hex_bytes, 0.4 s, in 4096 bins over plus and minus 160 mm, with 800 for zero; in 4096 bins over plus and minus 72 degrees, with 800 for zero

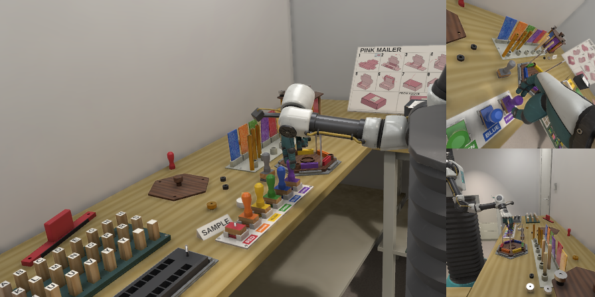R 146 460 1202, 1 100 -1, 0 1 100, 33, tips 15 23 124, 24 70 125, 7 71 125, -10 40 63, -21 39 57. Base. Camera 546, -3 32 95, 99 10 0

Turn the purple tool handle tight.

7FD8017F68028022E7AAC80480D7FF8008008008008008008008018227FB80080E800800800
